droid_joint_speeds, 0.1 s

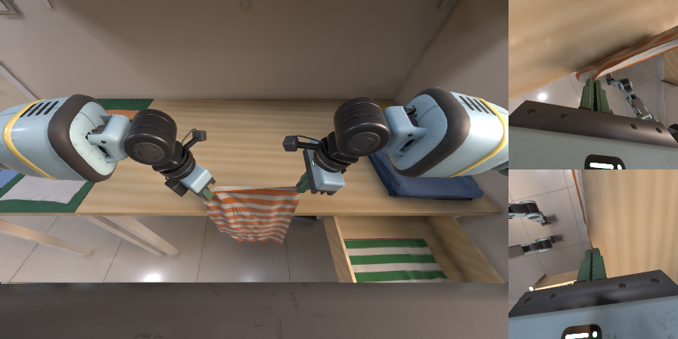R joints 116 44 -89 124 87 -78 -11, 428 -123 931, 9 21 -97, 100 1 9, 2. L joints 120 44 -98 124 88 -72 45, 418 126 911, 5 -21 -98, -57 -81 14, 3. Torso joints 405. Base. Head 0 52. Camera 190 0 1303, 62 0 -78, 0 -100 0

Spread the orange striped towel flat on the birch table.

[-0.16, -0.11, -0.06, -0.38, -0.15, 0.12, -0.27, 0.98, -0.16, -0.10, -0.03, -0.35, -0.07, 0.08, -0.25, 0.98, 0.000, 0.000, 0.000, 0.00, 0.00, 0.00]
